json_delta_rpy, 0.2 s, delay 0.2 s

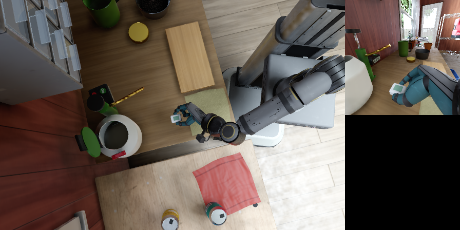R 237 -452 1005, 28 -67 -68, -93 -37 -1, 12, tips 13 21 104, 13 54 105, 6 37 53. Camera 364 -442 2000, -13 -3 -99, -13 99 -1

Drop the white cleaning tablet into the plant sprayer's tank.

{"arm": {"position": {"x": 14.6, "y": -32.5, "z": 30.4}, "rotation": {"roll": -0.9, "pitch": -0.4, "yaw": 4.7}, "grip": 0.00}}
